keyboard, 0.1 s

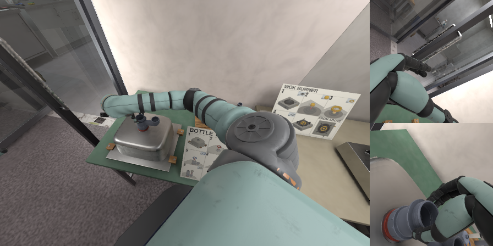R -218 483 423, 11 99 2, 11 -3 99, 43, tips 11 10 105, 17 65 105, 3 66 106. L -436 277 136, 32 -10 94, 90 -27 -33, 81, tips 13 10 103, 18 -89 104, 3 -89 105. Base. Head -46 49. Camera 709, 3 78 63, 100 -4 0

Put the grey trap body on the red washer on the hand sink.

R> z5 thumb 0 -1 0 index 0 1 0 middle 0 2 0
